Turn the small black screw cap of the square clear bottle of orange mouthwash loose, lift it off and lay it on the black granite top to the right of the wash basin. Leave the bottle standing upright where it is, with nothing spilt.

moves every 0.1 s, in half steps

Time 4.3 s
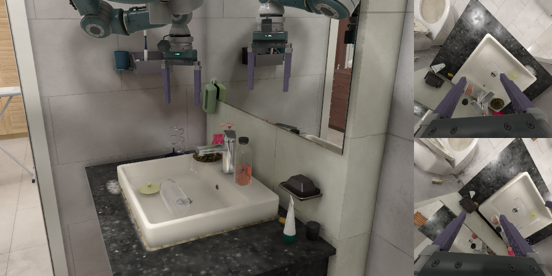C518 R544540479500600500407500537080e567484428 L487551492500600500407500537080e432494499

hold
R500498503500502500500 L501500501501502499500
R498496507500506500500 L504498504503504497500
R496492517500514500500 L507496510507506493500
R495486524500520500500 L509496516510510488500
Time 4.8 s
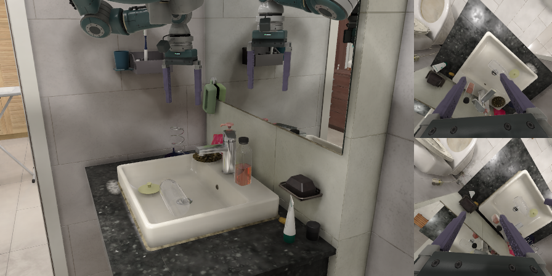C518 R544539480500600500408500540080e566484430 L487551493501600502408501539080e431494499

R493480534500528500500 L515494522515516484500
R491476541500534500476e491496543 L519492526518520481500
R491474546500540500500e495482551 L520490531521520478500
R489472548500542500500e498474551 L521490532522522477500
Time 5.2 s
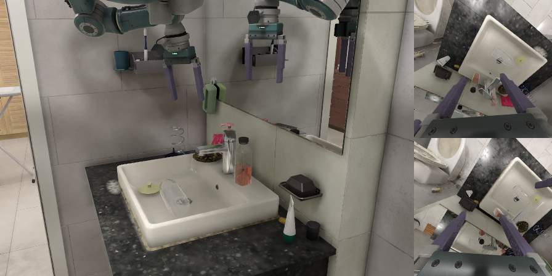C518 R542534488500600500421500562080e564483438 L491549498517598513415507551080e427493501

R489472548500540500500e495472551 L524490532522522477500
R489474548501540499500e491476546 L523490531521522478500
R491474549501540499500e488474546 L521488532522522477500
R491474546500540500500e487474545 L521486529522522477500
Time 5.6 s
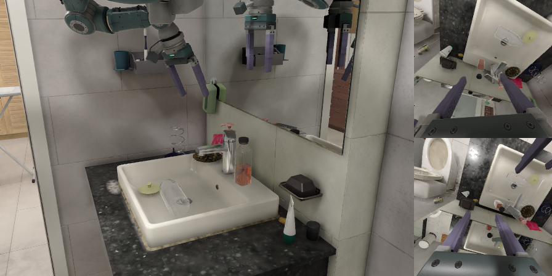C518 R540529498501600500443500582056e563478449 L496547505535590524426511566080e420491502

R489472548501540501500e485472543 L521488529522524477500
R489472548501540501500e481476542 L521488529519524477500
R489472548500540500500 L521486529519522477500
R491472549501540499500 L522486526522522477500
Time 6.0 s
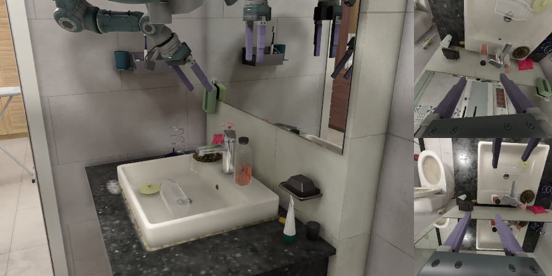C518 R538524507500600500465500594056e558473458 L500545510552581529438512578080e414490502

R491472549501540499500 L522486526522522477500
R489474548501540499500 L522488526522522477500
R489474548500540500500 L520486528522522477500
R491474546500540500500 L520484525519522477500
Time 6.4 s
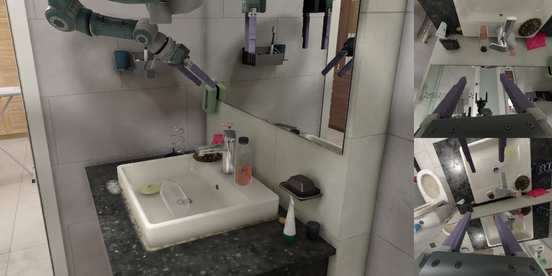C518 R536517518500600499498501600056e551469467 L505541516571564531455507589080e409489501

R491474543503536500500 L517486525519520480500
R493478536503530500500 L516488518516516482500
R495484527501524499500 L511492512512512486500
R495490518501516499500 L505494509507508490500
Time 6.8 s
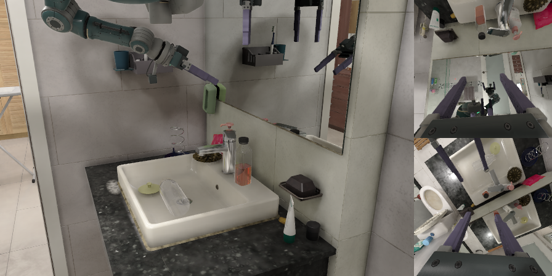C518 R535513526500600500521500598056e544463473 L508539520582551528467501594080e407490499

R498496510 L503498506504504496500
R500498506500502500500 L501498501501502499500
hold
L500500500
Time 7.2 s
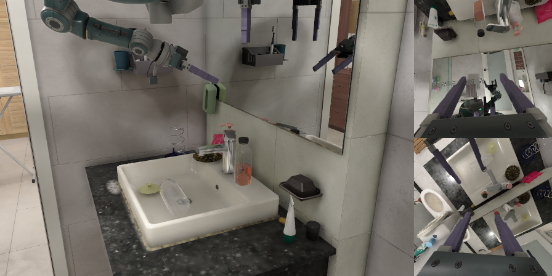C518 R534512528500600500524500597056e542462474 L509538521583548527469500595080e407490499

hold
R501504499 L500504500
R500510500e504508499 L500510500e501508501
R500518500e504516499 L500518500e500516503
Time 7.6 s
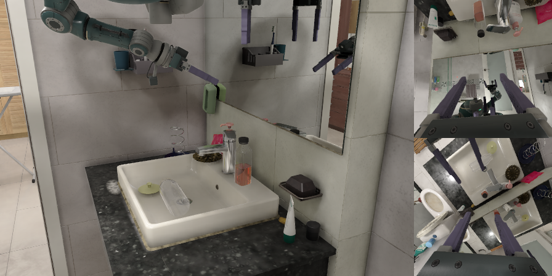C518 R534513527500600500524500597056e543463474 L509539521583548527469500595080e407491499

R500526500e501526499 L500526500e500526503
R500534500e501536499 L500534500e500534500
R500542500e500544500 L500542500e501542499
R500550500e501548499 L500550500e502548496
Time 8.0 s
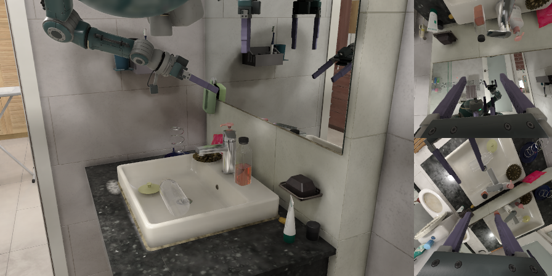C518 R534520527500600500524500597056e543470474 L509547521583548527469500595080e407498499

R500554500e501550499 L500554500e502550496
R500552500e501550499 L501552499e503548497
R500544500e501546499 L500544500e500544500
R500540500e501544499 L500542500e500542500
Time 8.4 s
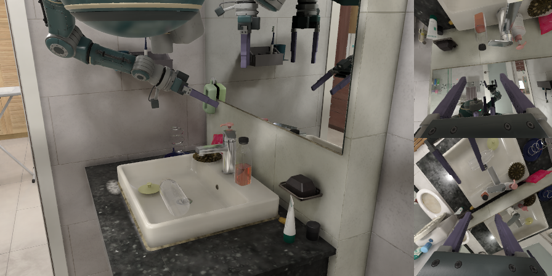C518 R534531527500600500524500597056e543480473 L509557521583548527469500595080e407508499

R500542500e501542499 L500542500e500542500
R500546500e500544500 L500544500e501544499
R500542500e500542500 L500542500e500542500
R500538500e500542500 L500540500e500540500
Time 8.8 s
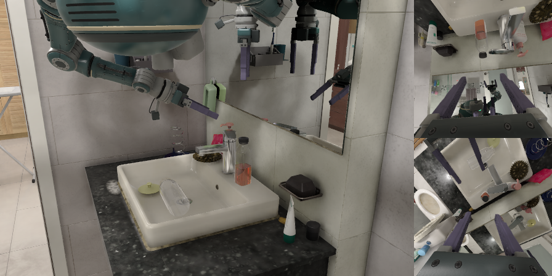C518 R534540527500600500524500597056e543489473 L509566521583548527469500595080e407517499

R500538500e500540500 L500538500e499540501
R500544500e500544500 L500544500e500544500
R500546500e500544500 L500546500e500544500
R500544500e500544500 L500544500e500544500
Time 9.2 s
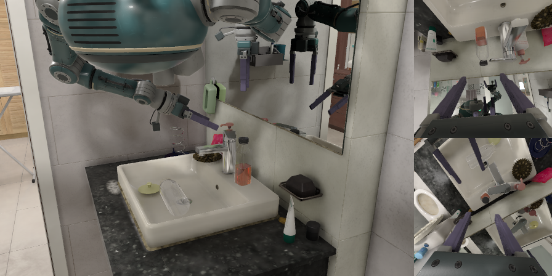C518 R534549527500600500524500597056e543498473 L509575521583548527469500595080e407526499

R499544501e500544500 L500542500e500544500
R500542500e500544500 L500542500e499544501
R500542500e501544499 L500544500e500544500
R501544501e501544499 L500544500e500544500
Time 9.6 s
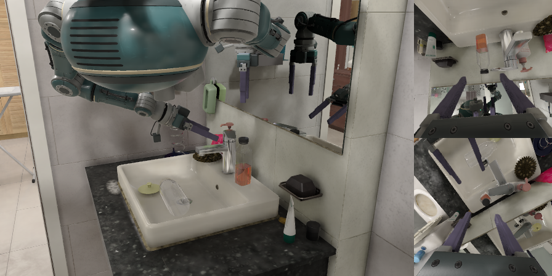C518 R534558527500600500524500597056e543507473 L509584521583548527469500595080e407535499

R500544500e500544500 L500544500e500544500
R500542500e500544500 L500542500e500542500
R500540500e500542500 L500540500e500540500
R500542500e500542500 L500542500e500542500
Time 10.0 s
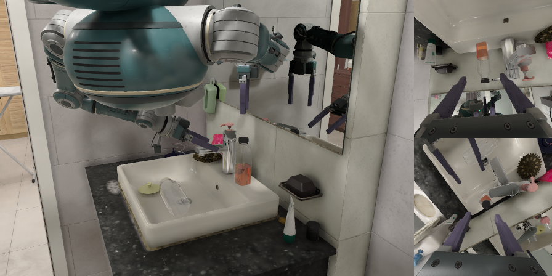C518 R534566527500600500524500597056e543516473 L509592521583548527469500595080e407544499

R500544500e501544499 L500544500e500544500
R500544500e501544499 L500544500e500544500
R500544500e501544499 L500544500e500542500
R500540500e500542500 L500540500e500540500
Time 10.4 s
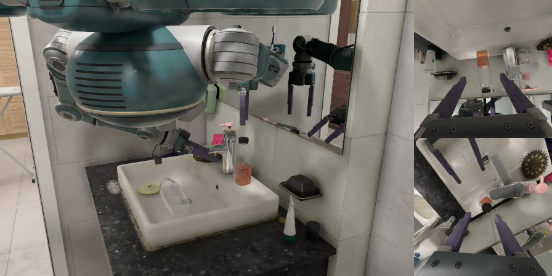C518 R534575527500600500524500597056e543525473 L509601521583548527469500595080e407553499

R500536500e500538500 L500536500e500538503
R500528500e501534501 L500528500e497534506
R500518500e501524501 L500518500e497522506
R500510500 L500510500
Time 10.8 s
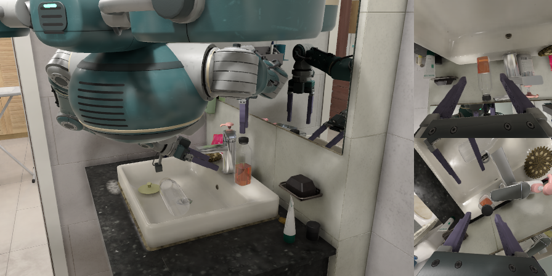C518 R534582527500600500524500597056e543532474 L509608521583548527469500595080e407560500

hold
hold
R500502500
hold
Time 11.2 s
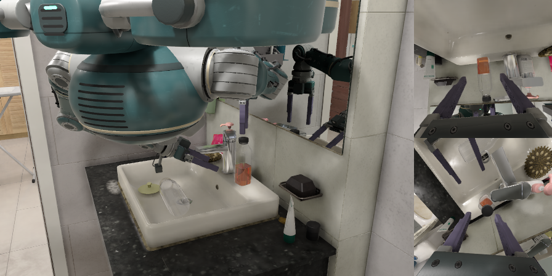C518 R534582527500600500524500597056e543532474 L509609521583548527469500595080e407560500

R500500500500502500494
R500500500500528500500 L503502500
R500500500501564501500 L507502502500498500500
R500502500501592501500 L514504503501494499500
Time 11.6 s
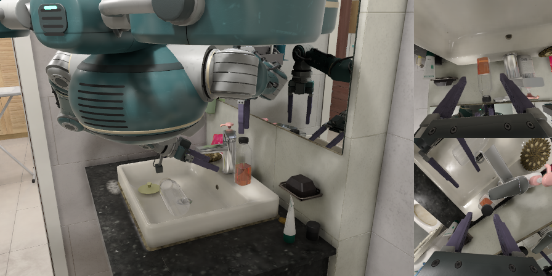C518 R534582527500600500544500590050e543533473 L509609521583548527469500595080e408560500

R500502500500606500500 L524506505500490497500
R499502501500582500500 L535510506500486497500
R500504503500542500500 L543510509503484497500
R501506507501522499500 L553512511503480494500
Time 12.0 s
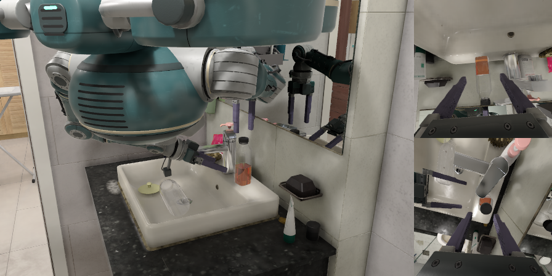C518 R534583528499600500585501553050e542534474 L516611523581547535460500592080e415566496

R502510511501520499500 L559514517503478494500
R501516513500526500500 L563514521502478496500
R501522513500534500500 L561510528502482496500
R500524508500536500500 L553506528503488497500
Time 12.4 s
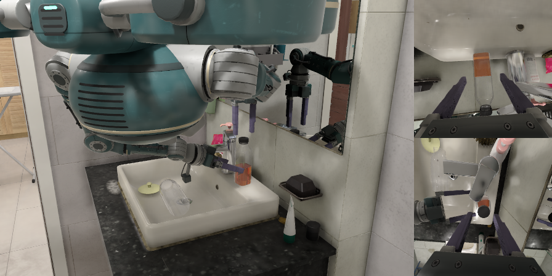C518 R534585530500600500592500540050e538534475 L527613526577543546449500586080e430572488

R500524506501536499500e472530502 L544504527
R500522503500530500500e463534501 L536502524500498500500
R499522499500526500500e466532501 L529502522
R501518499500518500500e477520499 L523502514
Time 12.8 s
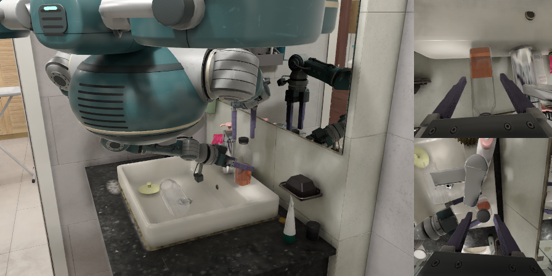C518 R534590531500600500599500514050e532539476 L537614532576542550445500584080e441571487

R501514499e487512498 L514502509
R500510500 L507500505
hold
hold
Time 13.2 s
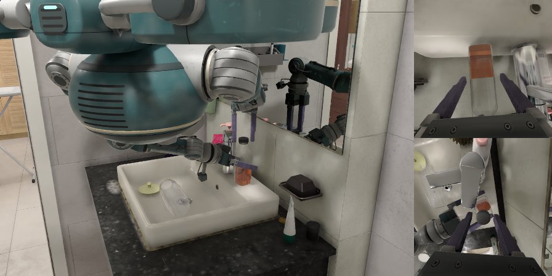C518 R535593530500600500599500511050e531541475 L539614533576542550445500584080e444570487

hold
R500500500500500500460 L499500501500500500460
R500500500500502500460 L500500500500500500460
R500500500500502500460 L500500500500500500460
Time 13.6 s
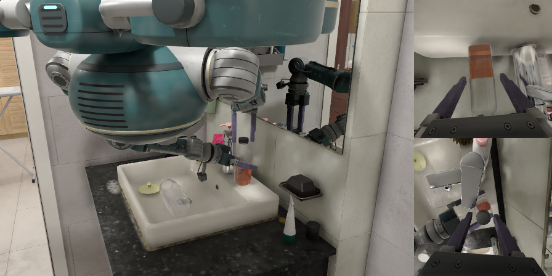C518 R534593530500600500599500510050e531541475 L539614533576542550445500584080e444570487

R500500500500500500500
hold
R500500500500500500460 L500500500500500500460
R500500500500500500466 L500500500500500500460
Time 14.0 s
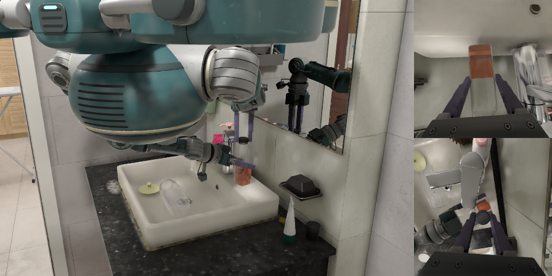C518 R534593530500600500599500510033e531541475 L539614533576542550445500584053e444570487

L500500500500500500460
L500500500500500500490
L500500500500500500490
R500500500500486500500 L500500500500500500490
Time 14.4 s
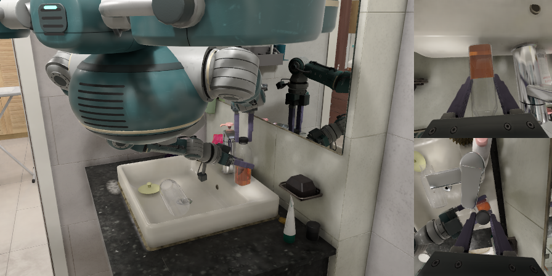C518 R534593530500600500599500510033e531541475 L539614533576542550445500584048e444570487

R500500500500444500500
R500498500500406500500
R500498500500388500500
R501498501500384500500
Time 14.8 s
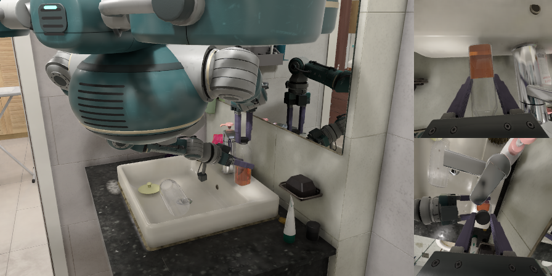C518 R534593530499600500578500562033e532540475 L539614533576542550445500584048e444570487

R501498501501384499500
R501498501501386499500
R500500500500384500500
R501500501500396500500
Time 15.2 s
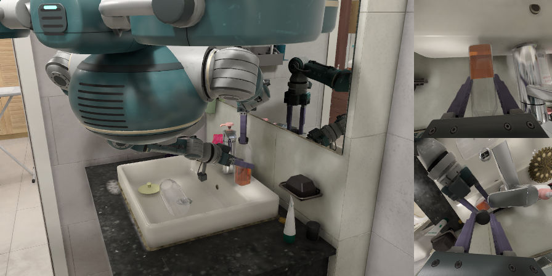C518 R534592530500600500507500600033e533539475 L539614533576543550445500584048e444569487

R500500500501440499500
R500500500501478499500
hold
hold
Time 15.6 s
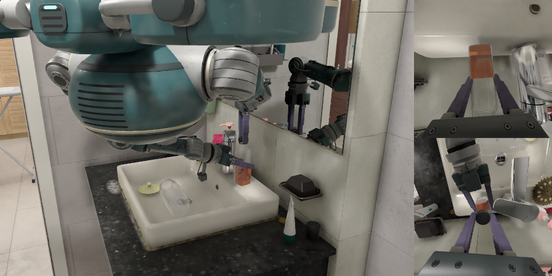C518 R534592530500600500480500598033e534539475 L539614533576543550445500584048e444570487

R501500501500502500511
hold
hold
hold
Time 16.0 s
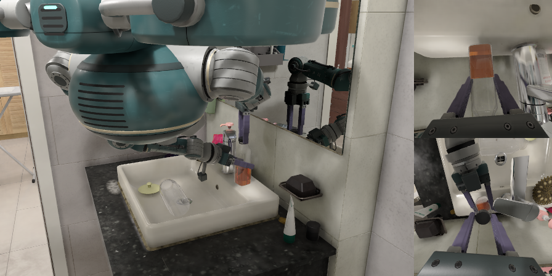C518 R535592530500600500480500598042e533539475 L539614533576543550445500584048e444570487

hold
hold
R500500500500512500500
R500500500500554500500
